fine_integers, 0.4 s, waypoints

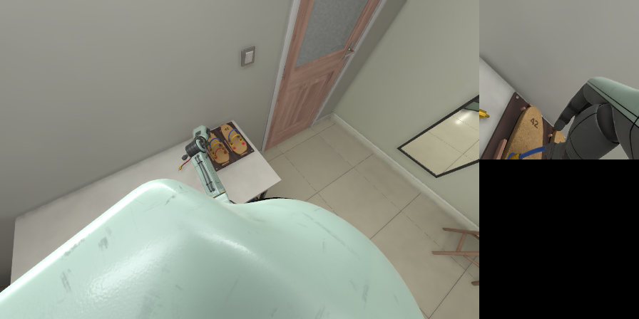R 374 582 949, 44 5 -89, 41 87 25, 11, tips 20 35 149, 20 78 150, 8 52 89, -14 48 80. Base. Head 43 60. Camera 79 45 1721, 37 34 -87, 68 -74 0
37425,58173,94946,6589,26171,2238,1127,1965,3453,14881,2043,7766,15033,822,5213,8941,-1355,4820,7968,0,0,0,7425,10491

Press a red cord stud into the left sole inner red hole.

31772,62028,91694,2416,23871,953,1084,1962,3458,14881,2024,7740,15029,817,5223,8964,-1356,4823,7922,8,0,-4,7420,10490
